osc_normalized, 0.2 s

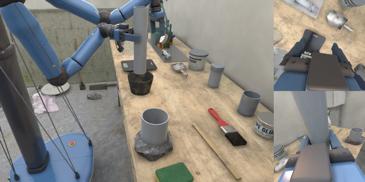R 553 -137 283, 75 -67 0, -67 -75 0, 60. L 717 170 222, 15 -1 -99, 27 -96 5, 94. Camera 377 -1004 521, 15 85 -51, 98 -17 1

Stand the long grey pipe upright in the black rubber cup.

[0.006, -0.001, -0.062, 0.000, 0.000, 0.000, -0.07, 0.000, 0.000, 0.000, 0.000, 0.000, 0.000, -1.00]
